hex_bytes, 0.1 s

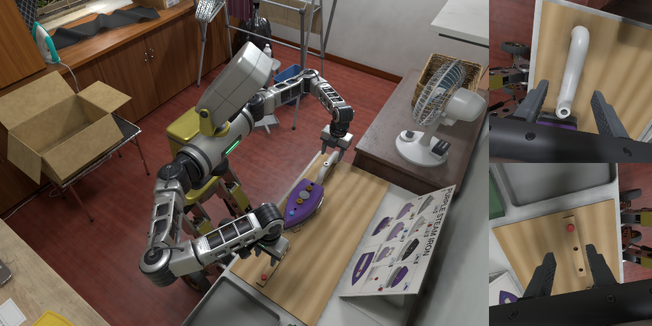R 60 893 443, 0 100 0, -81 0 59, 42. L 350 943 912, 0 100 0, 81 0 -58, 60. Base. Camera 1065, 0 74 68, 100 0 0

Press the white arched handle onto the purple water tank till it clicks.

8008008008008008009D280080080080080080074E800800800
